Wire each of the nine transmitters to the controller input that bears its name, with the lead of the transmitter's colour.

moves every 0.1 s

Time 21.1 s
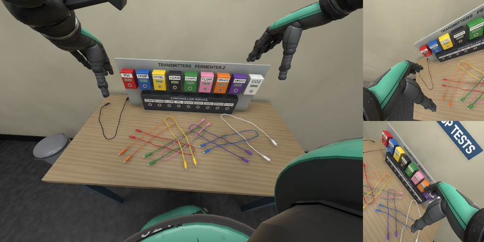C548 R562535336500600500469500595096t515488623i521606624m504606625r487607622l472604602e621539273 L451544325500600500531500405096t515512623i521394624m504394625r487393622l472396602e391521255 E482544

hold
Lm500502500
Li498500500m500519499r500511501l500502501
Li496500500m500544485r500542494l502524507
Li495500500m501555462r502563467l506554496
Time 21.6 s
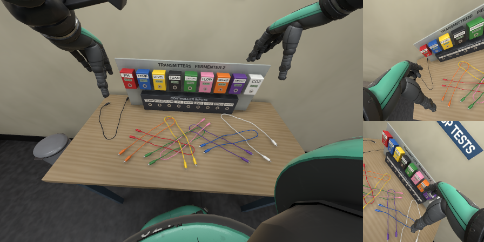C548 R562535336500600500469500595096t515488623i521606624m504606625r487607622l472604602e621539273 L451544325500600500531500405085t515512623i518395624m504429617r487424620l473412608e391521255 E482544

Lm502540457r503550448l507561468
Li498500500m502517470l505538455
Lm501504488l501510466
Lm500501494l500499484
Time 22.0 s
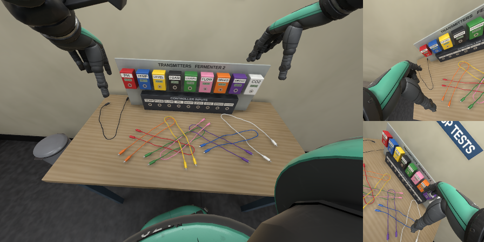C548 R562535336500600500469500595096t515488623i521606624m504606625r487607622l472604602e621539273 L451544325500600500531500405072t515512623i515395624m506456579r490461571l478462564e391521255 E482544

Lm500500495r500499495
Rm500498500 Ll501500497
Ri498500500m500481499r500489501l500498501 Lr500500498
Ri496500500m500456485r500458494l502476507 Lr500500499
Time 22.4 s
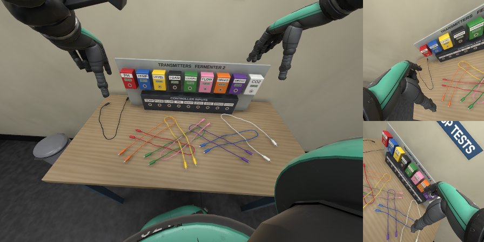C548 R562535336500600500469500595096t515488623i520606624m504593625r487599622l472602603e621539273 L451544325500600500531500405072t515512623i515394624m506456574r490460567l479461560e391521255 E482544

Ri495500500m502445462r502437467l506446496
Rm502460457r503450448l507439468
Ri498500500m502483470l505462455
Rm501496487l501489465
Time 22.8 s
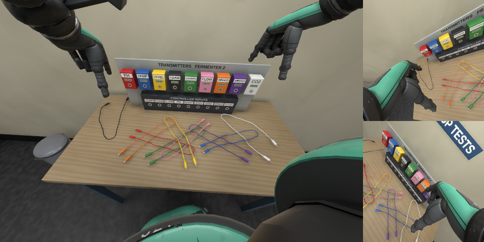C548 R562535336500600500469500595072t515488623i516605624m506544580r490539572l479537570e621539273 L451544325500600500531500405072t515512623i515394624m506456574r490460566l479461560e391521255 E482544

Rm500499494l500501487
Ri500499500m500500495r500501495l500502494
R503504500499500501500t500506501i500494501 L495501499500499500500t500494502i500505502
R507511500497499504500t500511501i500489501 L488502497500496499500t500489502i500511502
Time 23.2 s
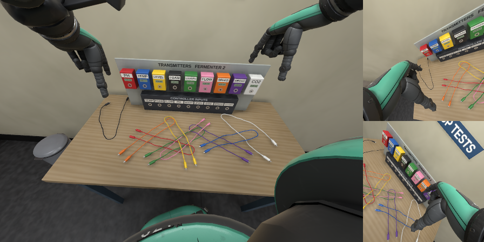C548 R562536336498600499469501595066t515491624i516601625m506544574r490540567l478539560e621540273 L449545325500600500532500405067t515509624i515397625m506456574r490460566l479461560e391521255 E482544

R512524501495498507500t500512501i500486498 L479507494501492497500t500489501i500511501
R516539501493497509500t500510499i500486492 L471514491502487495500t500489499i500512497
R517548501491496509500t500510493i500486484 L466520490503483495500t500492495i500510491
R517550501491496509500t500513486i501489486 L464522490503482495500t500491490i500512484
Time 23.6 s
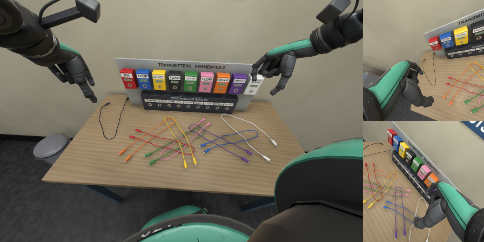C548 R568550336487599489465506594043t515505623i516582616m506544574r490540566l479539560e619558269 L439550322505600503548500412046t515496623i516413622m506456574r490460566l479461560e385526246 E482544

R517550502491496509500t500511484i501490491e490535480 L463523490503482495500t501488484i501511486
R517550502491496508500t501510489i501490498 L463524489504483495500t500490486i501510491
R517550502492496507500t501511495i500494500 L463525489504483495500t500488491i501510497
R517551501492496507500t501510498i500495500 L462526489504482495500t501490497i501506499e490508467
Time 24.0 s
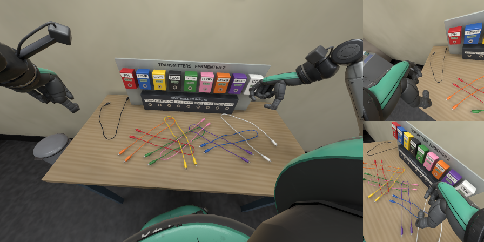C548 R575574336475593474458513590021t517521607i517570608m506544574r490540566l479539560e614571261 L422561318512599512570500429022t516480607i517429608m506456574r490460566l479461560e379532233 E482544

R515547501493497507500t500504499i500499499 L462526489504482496500t501494499i501505500e491505466
R513540502494497505500t500501499i501494498m500500499r500500498l500500498 L462527489505483496500t501496500i500501500
R510531501496498503500t500496500i500497500m500500501r500500499l500499500 L462527489505483497500t500500499i501505498m500500499r500500499l500499499
R507523500t501502500m500500501 L461528488505482497500t500503500i500502500m500500499r499500500
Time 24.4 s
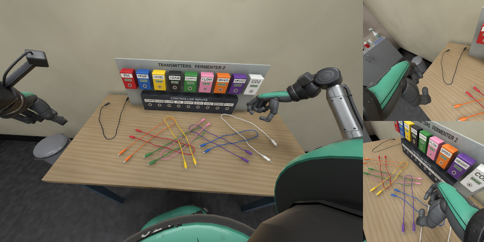C548 R580590336470589466453517587017t517523606i517566607m506543574r490540565l478539559e612576257 L406573313513597522586500449016t517476606i518433607m506456574r490460566l479461559e376534219 E482544

R504513500t501504500r500500501 L461528488506482497500t500498500m500500501
R502505500 L461528488506482498500m500500501l500500501
Rt500503499i501496498m500500499l501501499 L461528488506482498500t500496500
Rt501508497i502491496m500500497r500500497l501501498 L461529488506483498500t500496499i501506498m500500499r501500499l500500499
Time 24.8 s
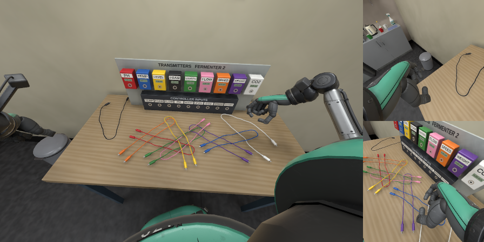C548 R581593336470589466453517587011t517528606i518564607m506543574r490540566l479539559e611577255 L390585309510594534596500473013t517473606i517433607m506457574r489460566l479461560e375536208 E482544

Rt500501500i500501500m500501500r499500500l501500500 L460529488506483499500t501491497i502511496m500500497r501500497l500500497
Rm500500501r500500501l500500501 L460529488506482499500t500499500i500501500m500500499r501500500l501500500
L460530488506482500500t500502501i499495502m500500501r500500501l500500501
Rt500498501 L460531488506482500500
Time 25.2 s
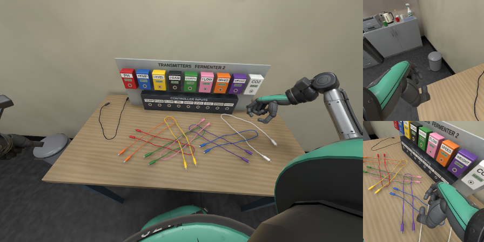C548 R581593336470589466454517587011t517529606i518566607m506544574r490540566l479539560e611577255 L375595305503591542600500495008t517470605i518437607m506457573r491460566l479461559e376537202 E482544

L459531488507483501500l500500501
L459531487506483501500
L463528488505486501500
L468524491503490501500
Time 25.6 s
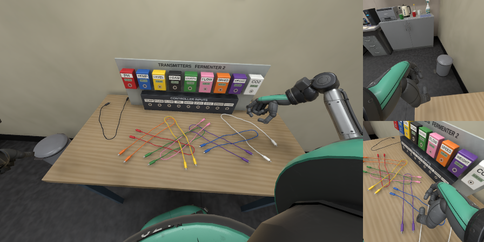C548 R581593336470589466454517587012t517528606i518566608m506543574r490540566l479539560e611577255 L356609299490586549598500519011t517472606i517434608m506457574r490460566l479461560e376539201 E482544

L474519493502495500500
L481514495501498500500
L488508496
hold
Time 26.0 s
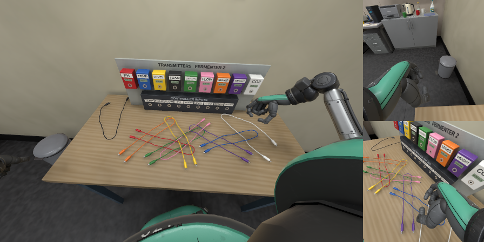C548 R581593336470589466454517587012t517528606i518566608m506543574r490540566l479539560e611577255 L349615297489586550597500522011t517472606i517434608m506457574r490460566l479461560e376540201 E482544

hold
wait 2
L500500500
B500498495
B499496486
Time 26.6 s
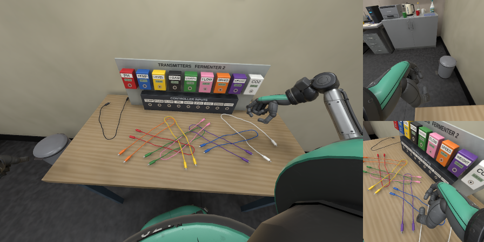C548 R581593336470589466454517587012t517528606i518566608m506543574r490540566l479539560e611577256 L349615297489586550597500522011t517472606i517434608m506457574r490460566l479461560e377540201 E482544

B498493476
B497490467
B496486458
B495484450
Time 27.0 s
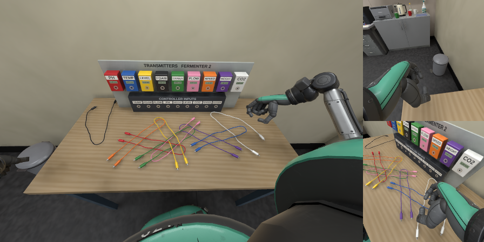C548 R581593336470589466454517587012t517528606i518566608m506543574r490540566l479539560e612577255 L349615297489586550597500522011t517472606i517434608m506457574r490460566l479461560e377540201 E482544

B494482443
B494480436
B493478430
B493477424
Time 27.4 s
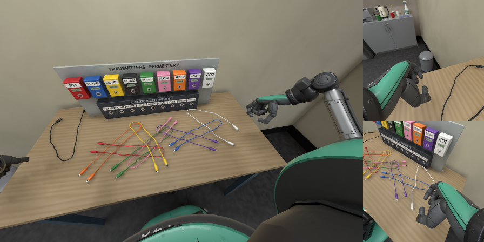C548 R581593336470589466454517587012t517528606i518566608m506543574r490540566l479539560e614577253 L349615297489586550597500522011t517472606i517434608m506457574r490460566l479461560e377540205 E482544

B492475420
B492474418
B491474416
B491474415
